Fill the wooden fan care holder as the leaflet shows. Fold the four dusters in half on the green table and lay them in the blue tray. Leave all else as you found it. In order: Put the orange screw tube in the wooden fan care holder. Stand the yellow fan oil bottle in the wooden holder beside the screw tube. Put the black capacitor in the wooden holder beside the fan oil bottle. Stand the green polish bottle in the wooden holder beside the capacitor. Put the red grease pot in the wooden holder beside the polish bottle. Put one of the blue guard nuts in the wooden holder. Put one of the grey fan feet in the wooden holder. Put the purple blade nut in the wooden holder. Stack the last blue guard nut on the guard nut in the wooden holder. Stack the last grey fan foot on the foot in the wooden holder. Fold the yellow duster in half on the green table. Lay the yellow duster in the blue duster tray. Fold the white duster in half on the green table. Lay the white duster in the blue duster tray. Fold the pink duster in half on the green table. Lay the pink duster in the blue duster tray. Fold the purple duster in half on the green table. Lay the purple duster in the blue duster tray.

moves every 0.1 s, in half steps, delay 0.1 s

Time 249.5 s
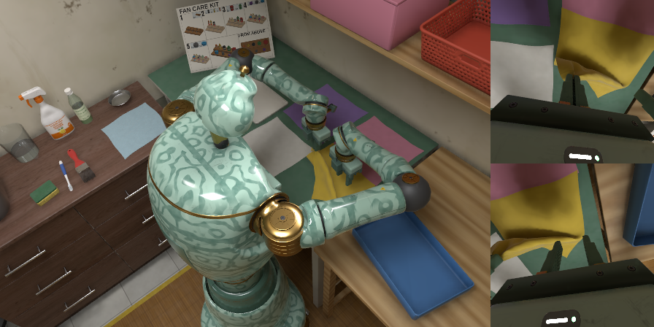C552 R543789446500600500549500413048e570714382 L523789482500600500549500413002e467714522

R449508464 L446508470e482506511
R451516464 L446514470
R452522467 L448522470
R456524469 L452528472
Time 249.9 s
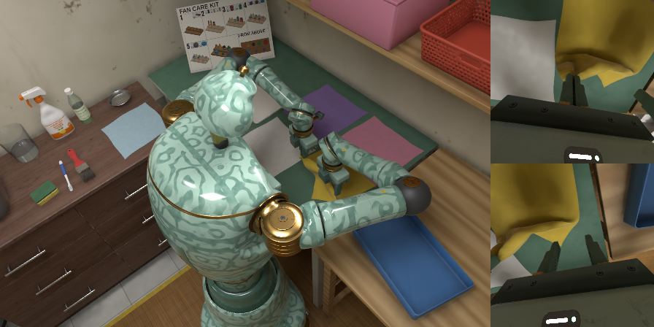C552 R531792438500600500549500413048e571716380 L510792475500600500549500413002e463716525

R458516471 L455536475
R461506476 L461540478
R466500481 L466544481
R474500486 L472548484
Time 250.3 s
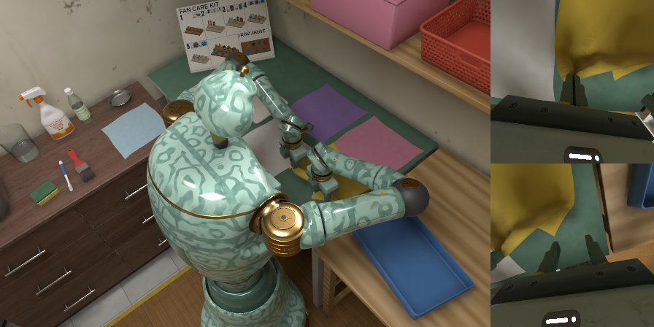C552 R523794433500600500549500413048e570718381 L502799471500600500549500413002e462720526

R481500489 L482544487
R487500492 L487538492
R491498495 L493530495
L496524497
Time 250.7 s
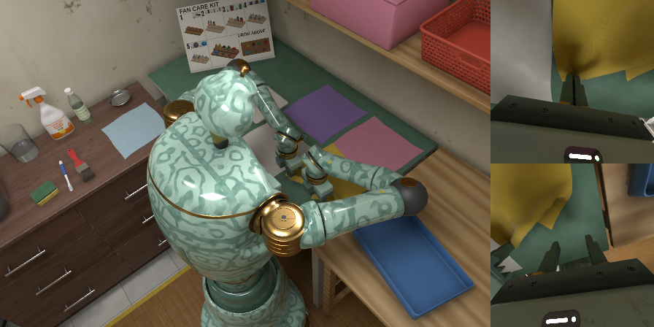C552 R520794431500600500549500413048e570719382 L499808469500600500549500413002e462726525

L498512500
hold
hold
hold
R500508502500506500518
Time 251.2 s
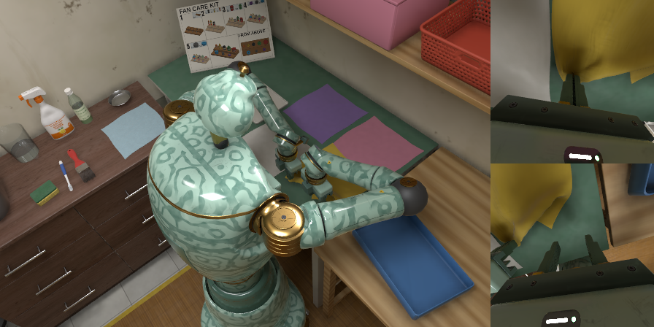C552 R519794431500600500549500413048e570719382 L498811469500600500549500413002e462728524

R503518507500514500500
R504528511500522500500
R504534513500528500500
R506536513502532500500
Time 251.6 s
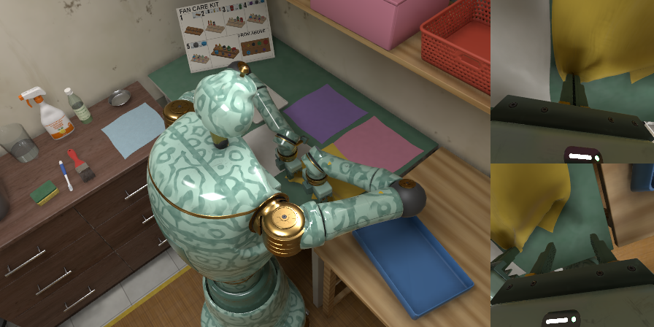C552 R520797432500600499540500408066e569722383 L498811469500600500549500413002e462728524

R506536513502530500500
R505538509500522498500
R501540506500512498500
R500534502
